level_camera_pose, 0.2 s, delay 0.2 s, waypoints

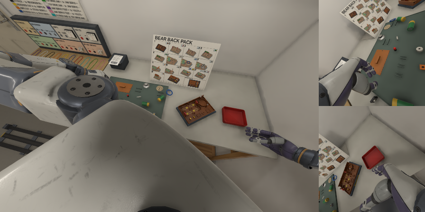R 418 487 127, -83 41 38, 56 60 57, 96, tips 15 -12 123, 21 106 124, 4 106 125, -13 107 122, -28 104 102. L -371 561 481, 1 100 0, -78 1 -62, 18, tips 15 -30 124, 24 -63 125, 6 -63 125, -10 -40 66, -22 -39 59. Base. Head 47 60. Camera 633, 0 87 49, 100 0 0
R604622282417541538556560557096t500500500i500500500m500500500r500500500l500500500 L407640370501600500422501438018t500500500i500500500m500500500r500500500l500500500 B500500500 E500500

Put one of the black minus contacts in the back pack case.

L393640373500600500444500417018 B500500501
